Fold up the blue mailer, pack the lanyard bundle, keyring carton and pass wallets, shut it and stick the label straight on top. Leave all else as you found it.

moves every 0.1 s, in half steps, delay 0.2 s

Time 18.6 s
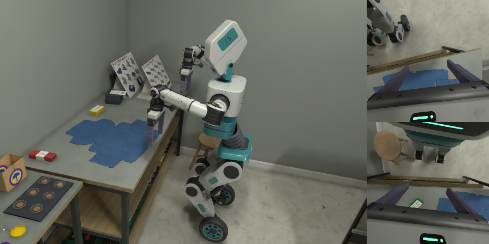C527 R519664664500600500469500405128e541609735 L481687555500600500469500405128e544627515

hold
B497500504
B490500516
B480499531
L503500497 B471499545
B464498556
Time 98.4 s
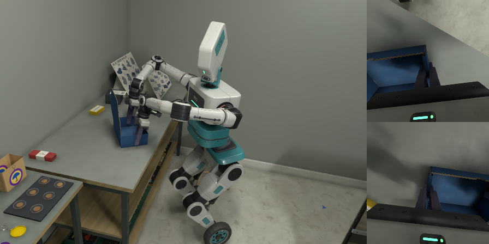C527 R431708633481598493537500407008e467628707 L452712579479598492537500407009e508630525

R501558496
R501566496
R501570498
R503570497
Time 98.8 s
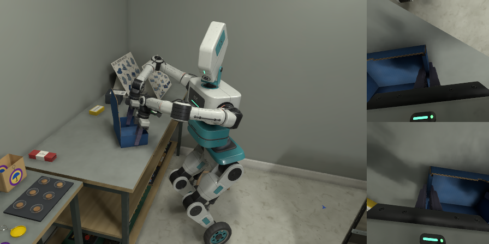C527 R431710633478597492537501407009e467629708 L452712579479598492537500407009e508631525

R503566497
hold
hold
hold
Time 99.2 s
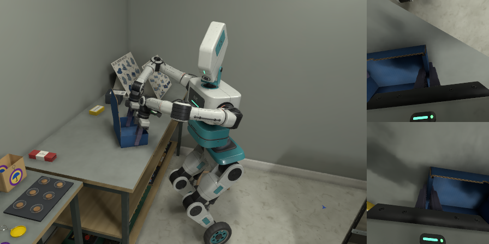C527 R430713633478597492537500407009e467630707 L452712579479598492537500407009e508631525

R501524498501500496526 L500512498501500498526
R498502499500500500500 L498502499
R498498499 L496500499502498500500
R498496499 L498498499
hold
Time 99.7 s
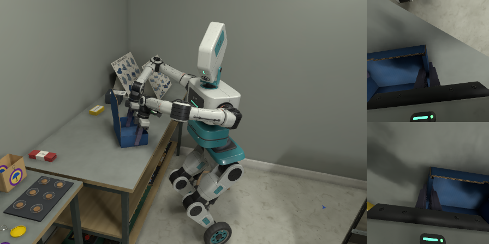C527 R430713632478597492537501407009e467630707 L452712579479598492537500407009e509630525

R500494500e501488498 L500494500
R502468501 L502464501
R507438502 L507430502
R509424504 L511414502500498500500
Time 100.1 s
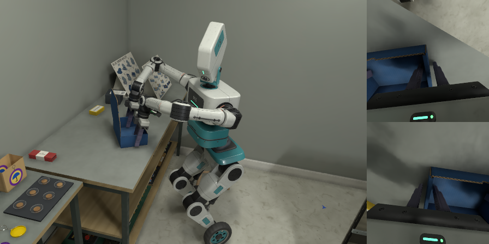C527 R430712632478597492537501407035e467629707 L451712579480598492538501407035e509630525

R509422502 L508418492502492500500
R508420498 L500444459509472504500e532470470
R504424493e510468491 L495472421515450509500
R502454493 L491492395519436510500
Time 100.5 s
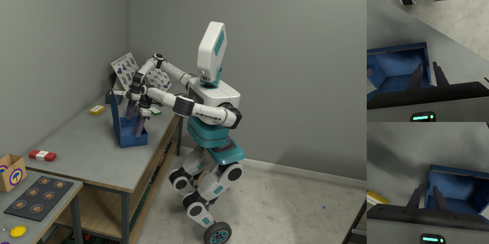C527 R432697633478597492537500407035e470624710 L453695578480598493540501408035e512622524

R500486498 L488504385523428511500
L486514382526424512500
R500502500 L485518380526424512500
L483518381526426512500
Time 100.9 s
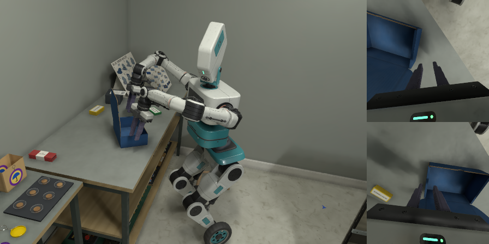C527 R432686632478597492537500407035e471620709 L451691554474596497580520443035e527623505

L482516383526426514500
L479514382526424514500e550520461
L479512380528424514500
L477508380530424513500
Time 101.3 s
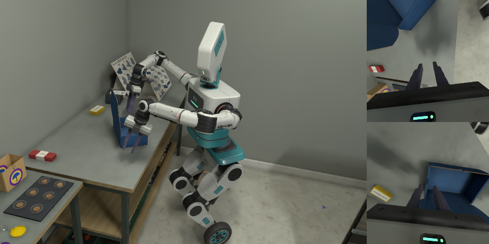C527 R432686632478597492537500407035e471620709 L448694531466594499594534493035e536628496

L477508380532424515500
L477504380532424515500
L479502388530430513500
L487500431516456508500
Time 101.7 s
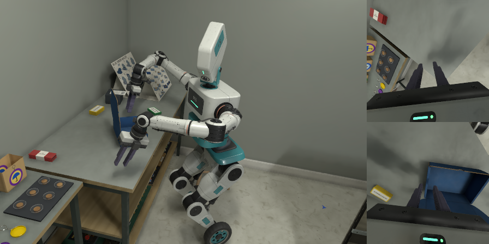C527 R432686632478597492537500407035e471620709 L443697505458591499576537553035e545633489

L497500478
hold
hold
L500502500500500500500
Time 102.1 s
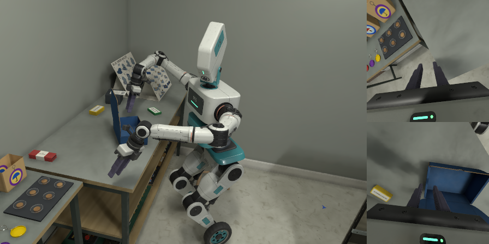C527 R432686632478597492537501407035e471620709 L440697489453588496551531580035e547636488

hold
hold
R500498502
hold
hold
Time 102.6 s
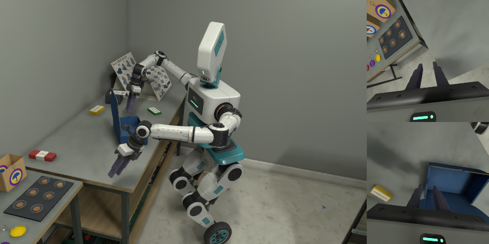C527 R432686632478597492537501407035e471620709 L440697489453588496551531580035e547636488

hold
B495500501
B484500502
B469500504
R504498501 B455500506
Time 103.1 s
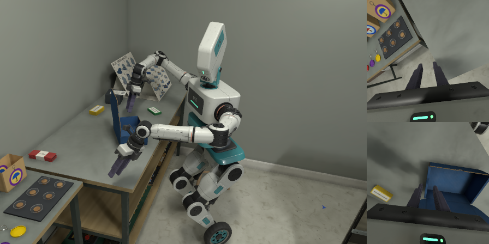C527 R433686632478597492537501407035e472620709 L441697489453588496551531580035e548636488

L502496501 B447500508
B447499508
B453499507
B464500505
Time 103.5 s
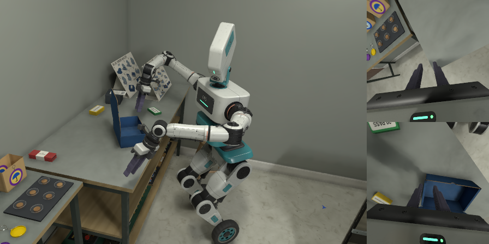C527 R449686637478597492538501408035e487620714 L460697494453588495550531581035e566636494

B480500503
B497500505
B512500516
B523501534
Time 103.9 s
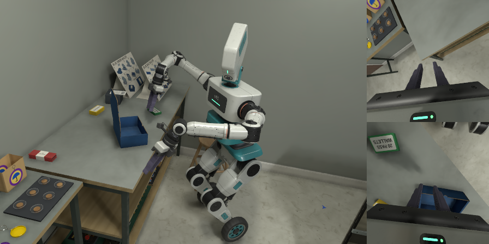C527 R465685641478597491540501408035e500620718 L478696498453588494548532582035e584636500

R499502496 L501504496 B531501549
L503502495 B535502557
R500500498 B535502558
B531502552
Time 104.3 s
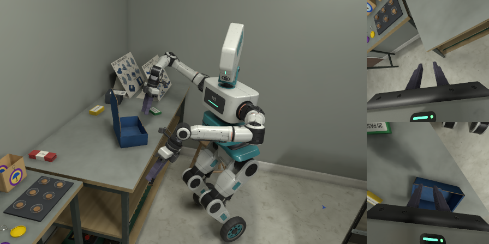C527 R455686621479597489550501413035e478620699 L484697480454588489539531587035e591636494

B523501539
B511500520
L499498504 B503500502
R501498506 B501500488
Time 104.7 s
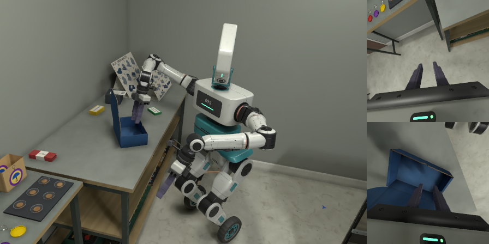C527 R447686594482597486562501421035e462620679 L495697459456588483526531591035e599636489

L498500500 B504500477
R498502500 L496502499 B508500467
B511500458
B513499449
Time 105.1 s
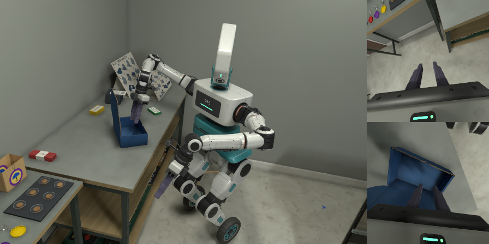C527 R445686599481597487559501419035e463620683 L489697462455588484529531590035e593636488

R500500502 L499500502 B515499441
B517499434
R499500502 B518499429
L498500500 B519499426
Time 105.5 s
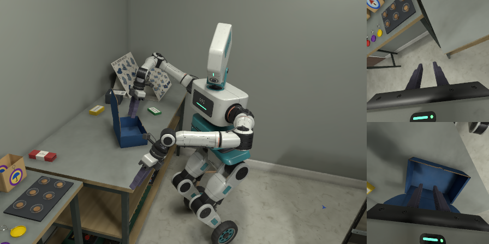C527 R439686616479597490546501411035e470620697 L461697475453588491542531585035e568636485

B519499423
B520499422
B519498422
B519498425
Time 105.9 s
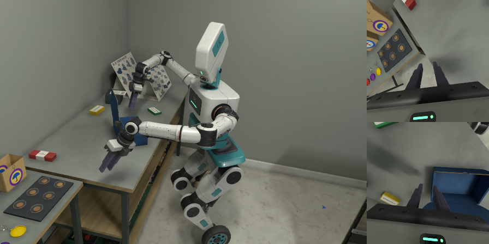C527 R434686644477597495525500403035e483620715 L424697501453588502561531573035e530636486

B518499429
B517499434
B515499440
B513499447
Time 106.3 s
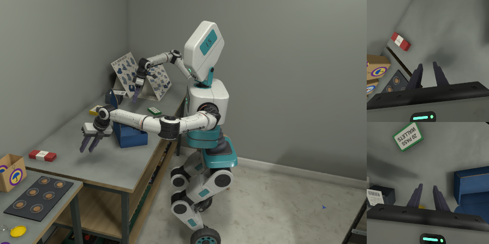C527 R437686675477597500500500400035e504620733 L390697540455588514577531555035e485636500

R500500498 L501498498 B510500456
B508500466
B506500477
L500500498 B503500487
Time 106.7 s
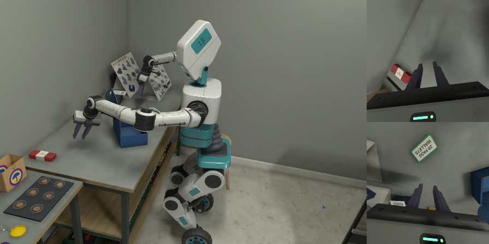C527 R442686693477597504484500401035e516620739 L376697566457588520585531543035e466636511

R500500498 L501500496
hold
hold
hold
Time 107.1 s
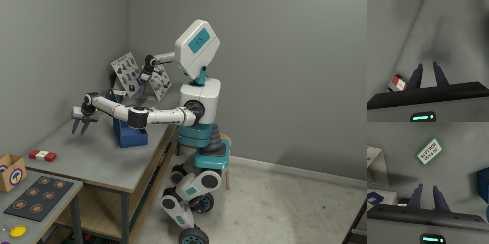C527 R444686697477597505481500402035e518620740 L373697572458588522586531540035e463636513

hold
hold
L469500466513474501529
L436502433526450504500
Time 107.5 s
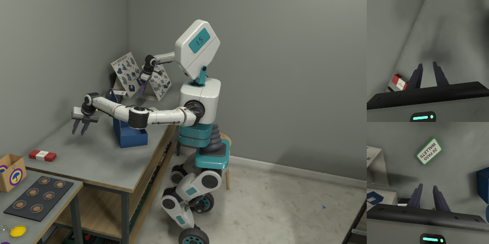C527 R444686696477597505481501402035e518620740 L374697571458588522586531540035e463636513

L425502420530442505500
L428502423530440503500
L428500423530440503500
L427502421528442505500
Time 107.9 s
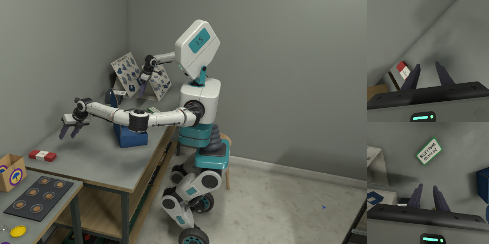C527 R444686696477597505481501402035e518620740 L359697556447583520561520577064e463640512

L430502423528442505500
L435500429526446506500
L458500457516466504500
L483500481505486503500
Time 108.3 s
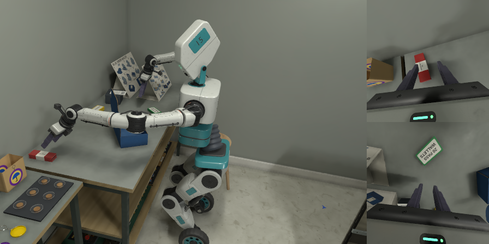C527 R444686696477597505481501402035e518620740 L345698541439578513527504596064e461642515

hold
hold
L498498500500500500500
hold
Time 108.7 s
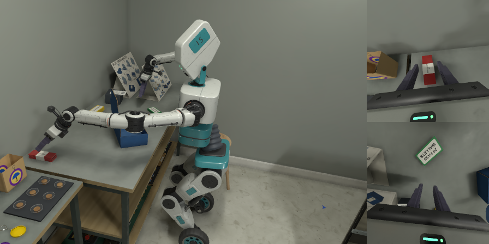C527 R444686696477597505481501402035e518620740 L342698536436576510516500599064e459644517

L500500502
hold
L500504500500500500503
L494526499
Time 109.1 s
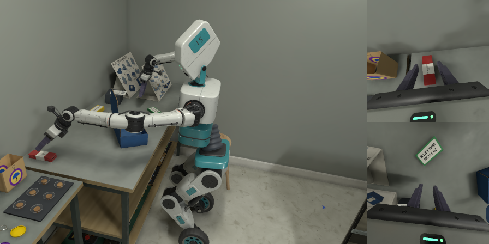C527 R444686696477597505481501402035e518620740 L342697537436576510516500599064e459644518

L489552498500500498500
L490558500
L490550500
L492540502
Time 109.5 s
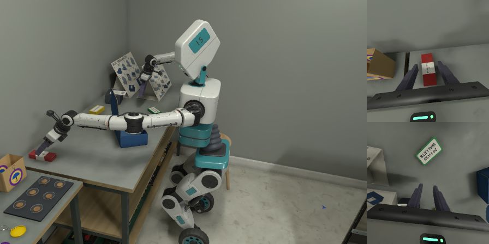C527 R444686696477597505481501402035e518620740 L340706536437577510516500599067e457648521

L494532501
L498518500
hold
hold
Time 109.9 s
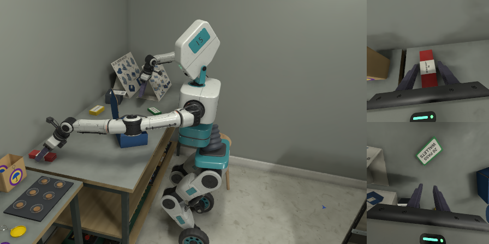C527 R444686696477597505481501402035e518620740 L339713537437577510516500599067e455652523

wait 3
L500498498
L501498498
L502498500
hold
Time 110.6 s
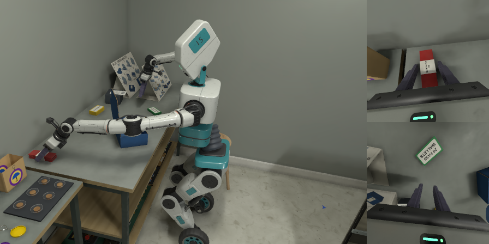C527 R444686696477597505481501402035e518620740 L339713536437577510516500599067e456652523

hold
L500500500500500500478
hold
hold
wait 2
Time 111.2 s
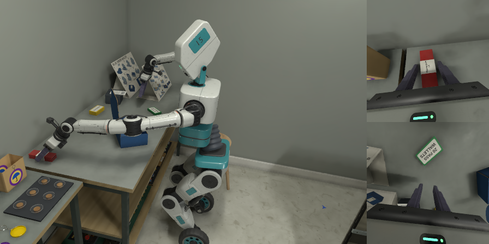C527 R444686696477597505481501402035e518620740 L339713536437577510516500599065e456652523

hold
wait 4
L500476500
L500450500
L503438503
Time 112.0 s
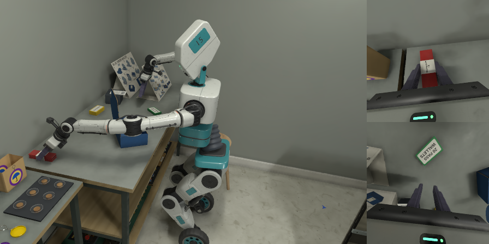C527 R444686696477597505481501402035e518620740 L339713536437577510516500599046e456652523

L507446511e506464492
L525468533500498500500e519464475
L542490555500496500500
L535500543
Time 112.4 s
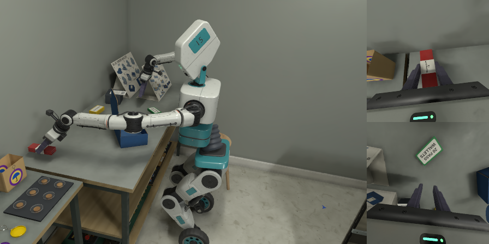C527 R444686696477597505481501402035e518620740 L340702537437577510516500599046e457645521

L515500519
hold
hold
hold
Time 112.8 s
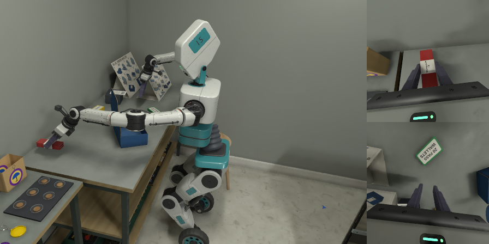C527 R444686696477597505481501402035e518620740 L346701545437577509514500599046e460641516

L500500500
hold
R500492500e500494500 L500492500e500492500
R500478500e500480500 L500478500e500478500
R500464500e500464500 L500462500e500464500
R500454500e500456500 L500452500e500456500
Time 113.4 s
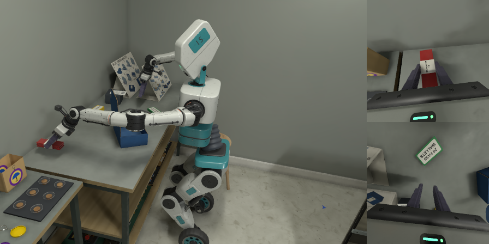C527 R444685696477597505481501402035e518619740 L346700546437577509514500599046e460641516

R500446500e502454500 L500446500e502452500
R500452500e502456500 L500450500e502456500
R500460500e500460500 L500458502e500460500
R500460500e500460500 L500460500e500460500
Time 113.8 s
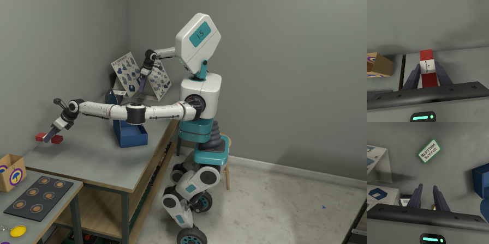C527 R444674696477597505481501402035e518608740 L346689546437577509514500599046e460629516

R500460500e500460500 L500460500e502460500
R500462500e500460500 L500462500e501460498
R500460500e500458500 L500460500e501458498
R500458500e500458500 L500458500e502456500
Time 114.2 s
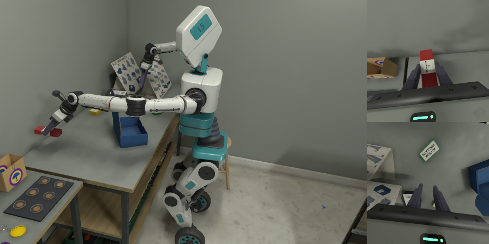C527 R444665696477597505481501402035e518599740 L346680546437577509514500599046e460621516

R500462500e500460500 L500460500e502460500
R500472500e499464502 L500472500e500466500
Re499480502 L500488500e500480500
R500498500
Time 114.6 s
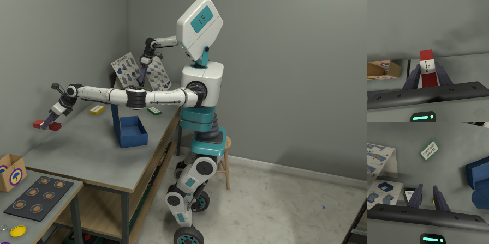C527 R444657696477597505481501402035e518592740 L346672546437577509514500599046e460614516

hold
hold
hold
hold
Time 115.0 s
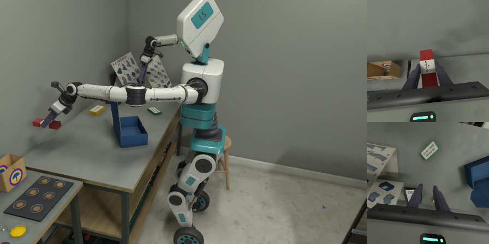C527 R444656696477597505481501402035e518590740 L346671546437577509514500599046e460611516

B498500506
B493500519
L503498495 B487500534
R503498495 L504496493 B482499547
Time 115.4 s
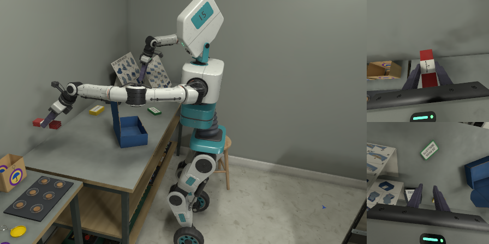C527 R443656695477597505482500402035e516590739 L347671543437577508513500599046e463611514

B479499557
L502498500 B476499565
B475498570
R500498498 L501498498 B474498570
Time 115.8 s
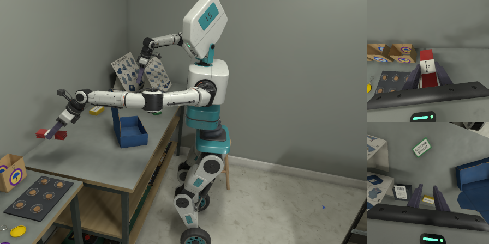C527 R441656680477597502495501400035e508590733 L365670516436577500500500600046e482611503

B475498567
B478499560
R500500502 B482499551
L497500503 B486499539
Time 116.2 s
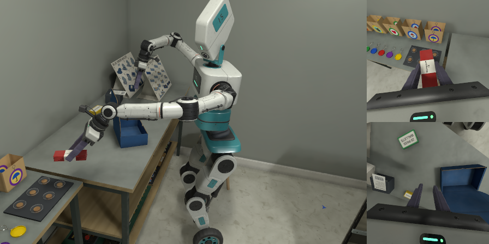C527 R441656651477597496518501402035e492590717 L406670475438577485477500597046e526611489

B491500525
R499500504 L497500505
L495500503
L497500503
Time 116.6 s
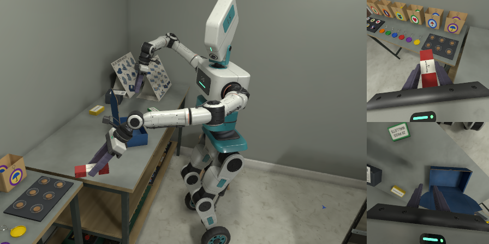C527 R443655639477597494529501404035e488590712 L427670460440577479467500594046e541611487

hold
hold
hold
hold
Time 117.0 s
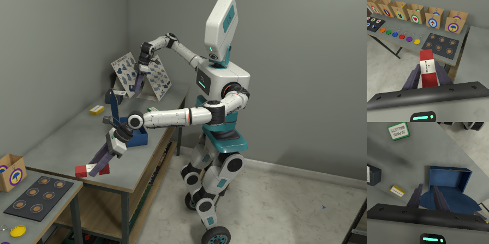C527 R443656639478597494528501404035e488590712 L425670461440577479467500594046e540611487

hold
hold
L515508544500482490500
L527516586498464482500
L533516603495460481500
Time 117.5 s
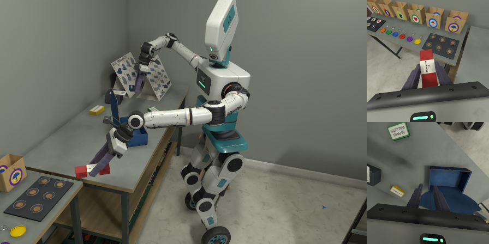C527 R443656639478597494528501404035e488590712 L426671461441578478465500594046e539610487

L539516602496464483500
L544518603496470484500
L544518604497474486500
L543518607499478488500
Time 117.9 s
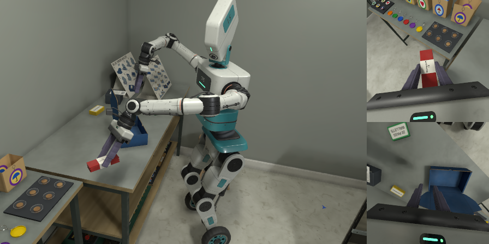C527 R443656640478597494528501404035e488590712 L432674481458583463443508582046e533604492

L543516607500480490500e461486543
L545516606500484492500e461486544
L545516606498488492500
L543516607499490494500
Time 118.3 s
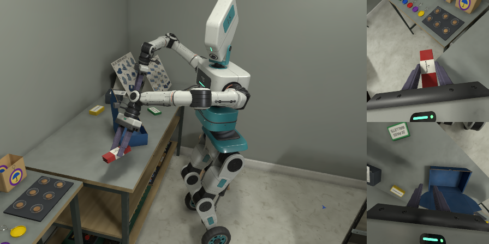C527 R443656639478597494528501404035e488590712 L442678504472585455431514571046e525601501

L540518605501492496500
L536516606
L533516609500502500500
L525516609501506504500
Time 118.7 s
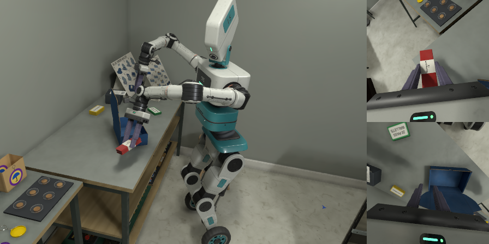C527 R443656639478597494528501404035e488590712 L452682530479586452426518565046e515600513

L517516611501512506500
L505516612502520510500e472502562
L491516613503526514500
L470514612504532516500
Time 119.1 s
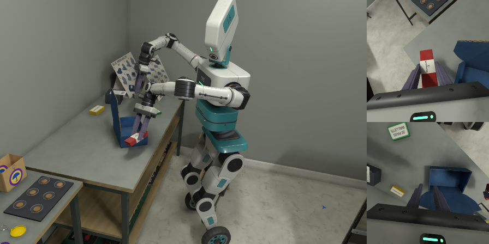C527 R443656639478597494528501404035e488590712 L457685555473585454430515570046e509602526

L455512610505538519500
L443508605505542521500
L439506595503540520500
L456502562501526514500
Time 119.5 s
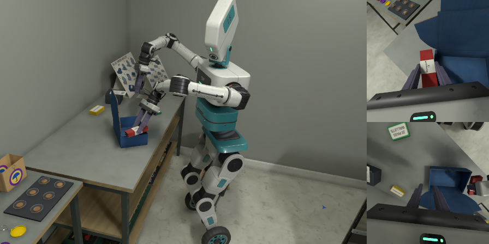C527 R443656639478597494528501404035e488590712 L451688576455582464445507583046e505604536

L480500526502512508500
Le501494498
hold
L498498499
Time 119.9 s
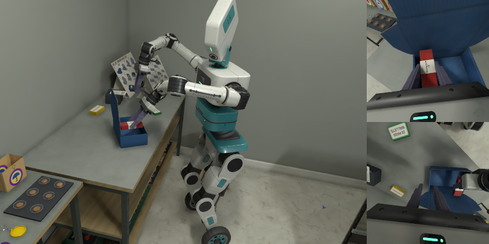C527 R443656639478597494528501404035e488590712 L442689590440576476463500593046e503606542

hold
L500502498
L498520499500502500500
L495544495
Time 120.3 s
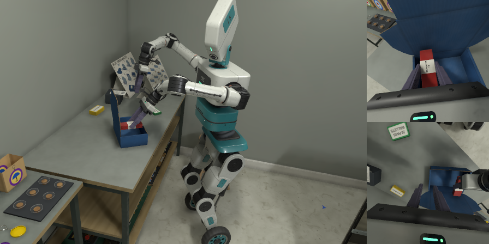C527 R443656639478597494528501404035e488590712 L441689590440576476463500593046e503606542

L495560497
L498562500502500500500
L500562500
L502560500
